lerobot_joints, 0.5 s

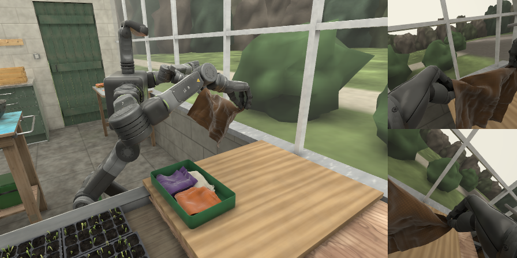R joints 86 82 -62 119 77 -52 25, 483 -319 1131, 38 13 -91, 87 27 40, 0, tips 13 40 125, 22 50 126, 3 51 125, -12 47 122, -27 49 109. L joints 101 6 -80 131 37 -115 128, 374 -81 1131, 48 -39 -78, -87 -26 -41, 0, tips 15 -39 125, 21 -49 125, 4 -48 126, -13 -47 122, -28 -49 109. Torso joints 284. Base. Camera 203 -1178 1379, 9 93 -36, 99 -11 -4
{"right_j1.pos": 86.2, "right_j2.pos": 82.2, "right_j3.pos": -62.0, "right_j4.pos": 119.1, "right_j5.pos": 77.1, "right_j6.pos": -52.3, "right_j7.pos": 25.2, "right_grip.pos": 0, "right_thumb_x.pos": 13.3, "right_thumb_y.pos": 40.5, "right_thumb_z.pos": 125.0, "right_index_x.pos": 21.9, "right_index_y.pos": 49.8, "right_index_z.pos": 125.5, "right_middle_x.pos": 3.4, "right_middle_y.pos": 51.1, "right_middle_z.pos": 125.3, "right_ring_x.pos": -12.5, "right_ring_y.pos": 46.7, "right_ring_z.pos": 121.9, "right_little_x.pos": -27.1, "right_little_y.pos": 48.6, "right_little_z.pos": 109.5, "left_j1.pos": 101.2, "left_j2.pos": 6.5, "left_j3.pos": -79.7, "left_j4.pos": 130.9, "left_j5.pos": 37.1, "left_j6.pos": -115.0, "left_j7.pos": 127.8, "left_grip.pos": 0, "left_thumb_x.pos": 15.4, "left_thumb_y.pos": -38.7, "left_thumb_z.pos": 125.0, "left_index_x.pos": 21.3, "left_index_y.pos": -48.8, "left_index_z.pos": 125.1, "left_middle_x.pos": 4.4, "left_middle_y.pos": -48.0, "left_middle_z.pos": 125.9, "left_ring_x.pos": -12.9, "left_ring_y.pos": -47.3, "left_ring_z.pos": 121.6, "left_little_x.pos": -27.9, "left_little_y.pos": -49.0, "left_little_z.pos": 109.4, "t1.pos": 283.9, "forward.pos": 0.0, "left.pos": 0.0, "turn_left.pos": 0.0}

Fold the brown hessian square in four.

{"right_j1.pos": 86.1, "right_j2.pos": 82.1, "right_j3.pos": -61.9, "right_j4.pos": 118.6, "right_j5.pos": 78.1, "right_j6.pos": -51.9, "right_j7.pos": 24.1, "right_grip.pos": 0, "right_thumb_x.pos": 15.9, "right_thumb_y.pos": 55.3, "right_thumb_z.pos": 119.9, "right_index_x.pos": 20.5, "right_index_y.pos": 42.1, "right_index_z.pos": 122.9, "right_middle_x.pos": 3.9, "right_middle_y.pos": 48.3, "right_middle_z.pos": 123.7, "right_ring_x.pos": -12.5, "right_ring_y.pos": 46.7, "right_ring_z.pos": 122.0, "right_little_x.pos": -27.0, "right_little_y.pos": 48.6, "right_little_z.pos": 109.4, "left_j1.pos": 103.9, "left_j2.pos": 6.3, "left_j3.pos": -80.9, "left_j4.pos": 130.9, "left_j5.pos": 40.2, "left_j6.pos": -115.1, "left_j7.pos": 130.4, "left_grip.pos": 0, "left_thumb_x.pos": 16.0, "left_thumb_y.pos": -51.6, "left_thumb_z.pos": 120.6, "left_index_x.pos": 20.4, "left_index_y.pos": -42.6, "left_index_z.pos": 122.8, "left_middle_x.pos": 4.7, "left_middle_y.pos": -43.5, "left_middle_z.pos": 123.4, "left_ring_x.pos": -12.9, "left_ring_y.pos": -47.2, "left_ring_z.pos": 121.6, "left_little_x.pos": -27.9, "left_little_y.pos": -49.0, "left_little_z.pos": 109.4, "t1.pos": 282.6, "forward.pos": 0.0, "left.pos": 0.0, "turn_left.pos": 0.0}
